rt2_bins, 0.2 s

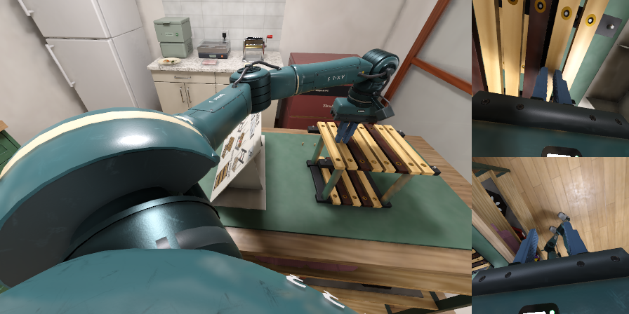R 388 -391 322, 0 1 -100, -73 -68 0, 46. L 595 278 216, 0 0 -100, -79 62 0, 11. Base. Head 57 43. Camera 74 70 564, 40 62 -68, 84 -54 0

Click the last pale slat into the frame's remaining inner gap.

0 128 128 128 128 128 128 149 128 128 123 128 128 128 230 128 128 128 128 128
